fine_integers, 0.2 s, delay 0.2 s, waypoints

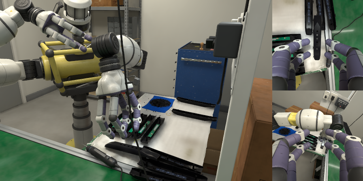R 609 -138 413, 74 55 -40, 67 -66 33, 59, tips 29 -42 235, 29 42 235, -29 42 235, -29 -42 235. L 941 -100 103, 34 3 -94, 45 -88 13, 58, tips 29 42 234, 29 -42 234, -29 -42 234, -29 42 234. Camera 1561 -431 533, -79 50 -35, 53 85 1
60920,-13830,41288,-21988,-12180,-16315,5857,2947,-4213,23461,2948,4205,23459,-2948,4203,23459,-2948,-4198,23459,94086,-9982,10293,29484,7497,5335,5811,2948,4183,23422,2948,-4188,23428,-2948,-4186,23427,-2948,4181,23431

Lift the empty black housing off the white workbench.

60949,-13858,41266,-21914,-12170,-16400,5878,2947,-4264,23503,2948,4245,23468,-2948,4244,23468,-2948,-4236,23467,94284,-9904,9544,29471,7348,5325,5830,2948,4213,23396,2948,-4228,23437,-2948,-4227,23436,-2948,4219,23440
